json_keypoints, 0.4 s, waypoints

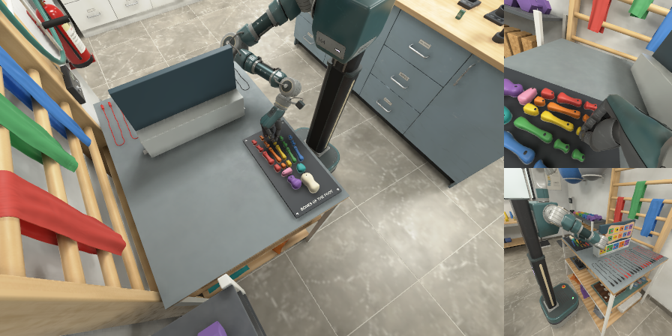R 401 52 834, 11 34 -94, 97 -26 2, 0, tips 16 37 125, 17 48 124, 7 44 68, -10 41 61, -21 41 55. Base. Camera 851 474 1692, -30 -38 -88, -76 65 -2
{"arm": {"points": [387.6, 12.0, 945.8, 390.9, 54.8, 833.3, 410.2, 49.7, 833.7], "thumb": [15.9, 36.9, 124.7], "index": [17.2, 47.6, 124.5], "middle": [6.6, 43.7, 68.3], "ring": [-10.2, 40.6, 61.1], "little": [-21.5, 40.6, 55.2]}, "base": [0.0, 0.0, 0.000]}

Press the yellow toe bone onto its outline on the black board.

{"arm": {"points": [393.7, 3.5, 970.5, 391.1, 46.6, 858.1, 410.8, 43.3, 858.1], "thumb": [16.1, 37.6, 124.4], "index": [17.6, 47.9, 124.7], "middle": [6.6, 43.7, 69.2], "ring": [-9.5, 39.9, 61.6], "little": [-21.1, 40.5, 55.1]}, "base": [-0.1, 0.2, 0.000]}
